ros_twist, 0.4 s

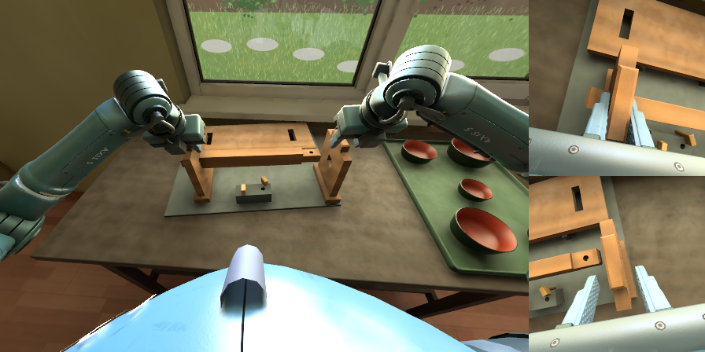R 466 -224 191, 50 0 -87, 0 -100 0, 48. L 515 150 156, 50 -3 -87, 1 -100 4, 20. Base. Camera 109 -6 478, 68 -5 -73, -7 -100 0

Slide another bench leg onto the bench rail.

right_twist: {linear: {x: 0.047, y: 0.001, z: -0.079}, angular: {x: 0.00, y: 0.00, z: 0.02}}
right_gripper: {position: 0.048}
left_twist: {linear: {x: -0.002, y: 0.006, z: -0.001}, angular: {x: -0.03, y: -0.01, z: 0.00}}
left_gripper: {position: 0.000}
cmd_vel: {linear: {x: 0.000, y: 0.000}, angular: {z: 0.000}}
